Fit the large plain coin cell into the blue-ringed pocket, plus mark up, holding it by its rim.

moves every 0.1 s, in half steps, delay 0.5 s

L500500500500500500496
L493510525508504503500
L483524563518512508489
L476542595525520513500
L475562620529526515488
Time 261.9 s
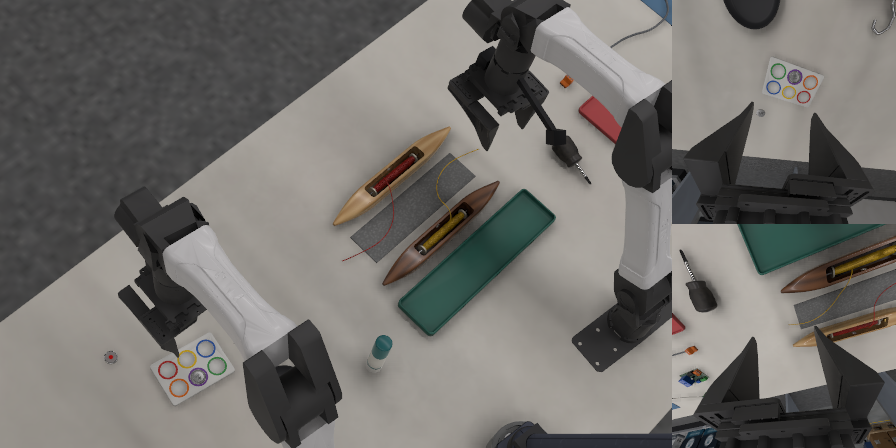C562 R611856481500600498421499439075 L496858390502600500421501438075

L481580628525528513500
L489588621519528510489
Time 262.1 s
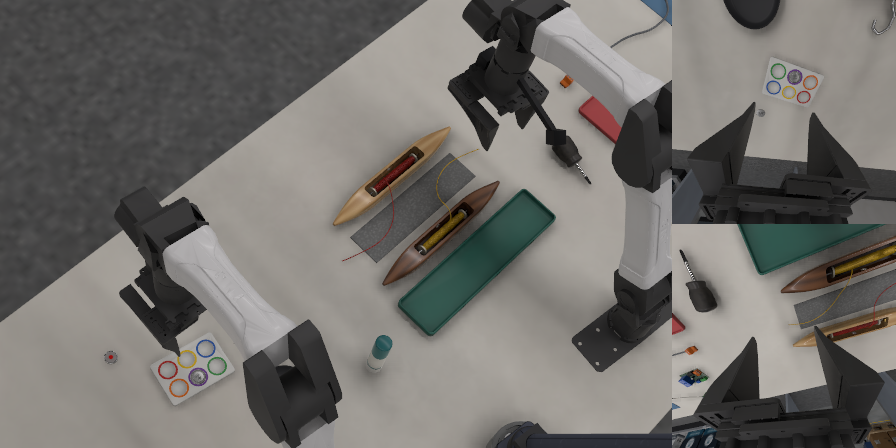C562 R611856481500600498421499439075 L496858390502600500421501438071

L489588597512522508500
L485582571504516510496
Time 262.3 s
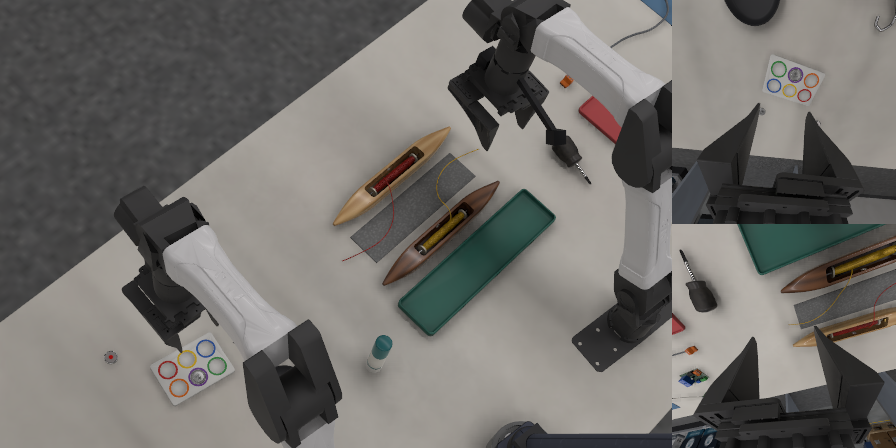C562 R611856481500600498421499439075 L496859392500600502421501439060

L484568546499512508500
L485552529495508507500
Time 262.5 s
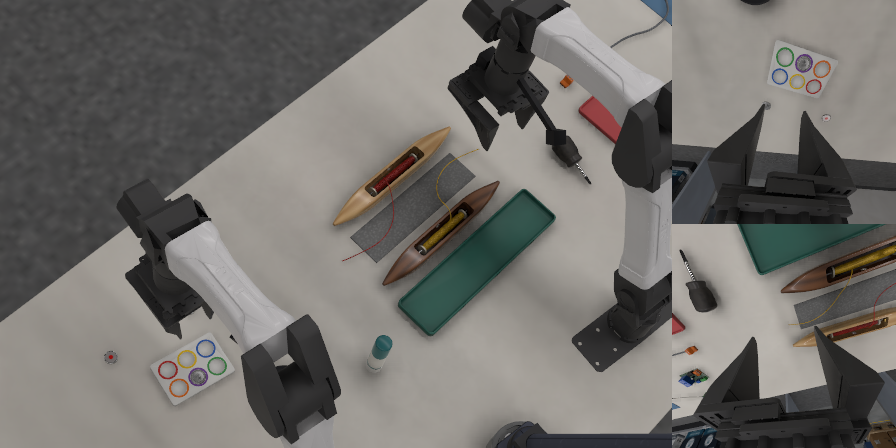C562 R611856481500600498421499439075 L495863398497600507418502443048

L487534519
hold
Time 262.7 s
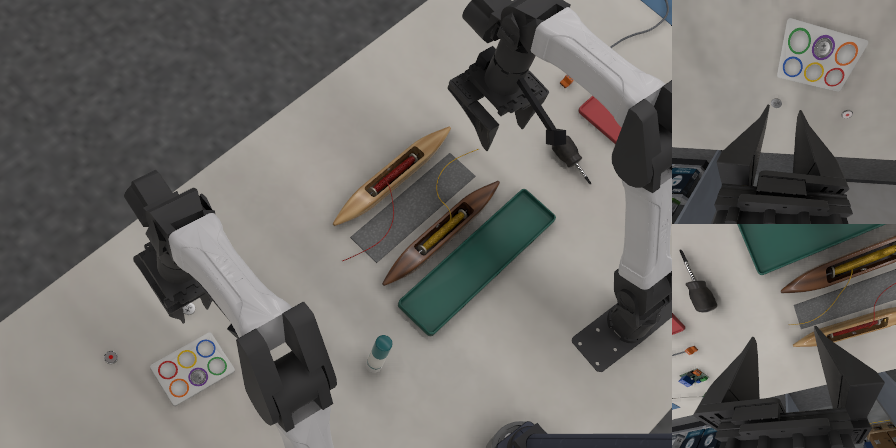C562 R611856481500600498421499439075 L494869405496599510415502448037

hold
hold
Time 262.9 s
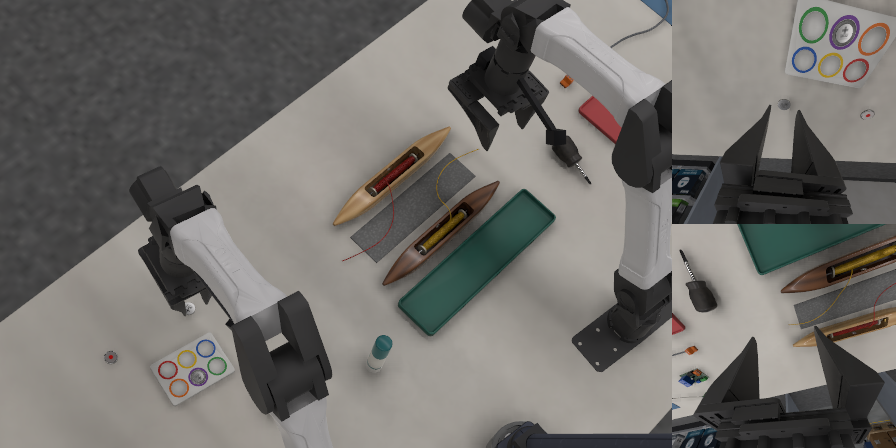C562 R611856481500600498421499439075 L494875410496599510413502451033

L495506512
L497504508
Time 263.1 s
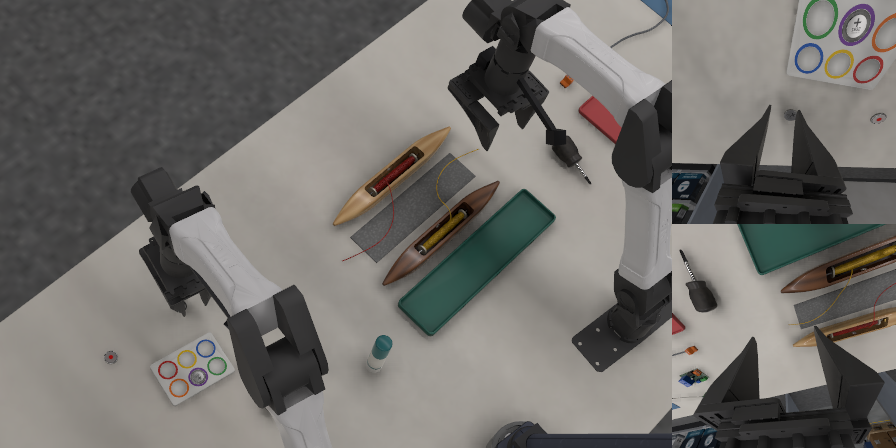C562 R611856481500600498421499439075 L494879411496600508412500452033

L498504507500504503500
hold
